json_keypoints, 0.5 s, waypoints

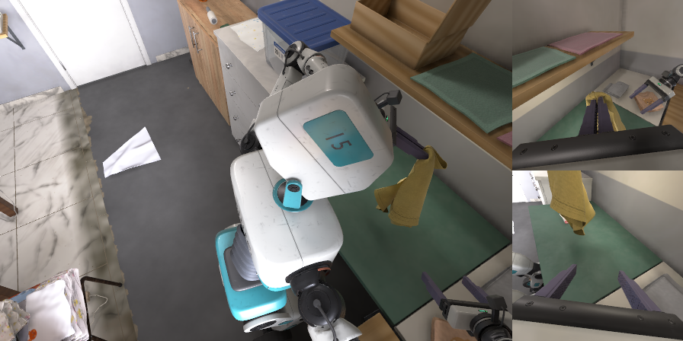R 452 -265 597, 31 70 -64, 92 -40 0, 100. L 426 1 870, 72 -48 -50, -55 -83 0, 3. Base. Camera -99 -321 1452, 14 57 -81, 96 -29 -4
{"right": {"points": [414.3, -348.5, 674.2, 396.7, -240.4, 596.6, 506.5, -288.8, 597.1]}, "left": {"points": [339.9, 58.0, 929.8, 419.9, -9.3, 869.7, 432.9, 10.3, 869.6]}, "base": [0.0, 0.0, 0.000]}

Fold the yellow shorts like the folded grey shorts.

{"right": {"points": [415.1, -348.8, 675.9, 397.4, -240.9, 598.1, 506.8, -290.2, 597.5]}, "left": {"points": [339.8, 57.8, 930.5, 420.9, -7.9, 870.5, 432.0, 8.8, 870.4]}, "base": [-0.2, 0.1, 0.000]}
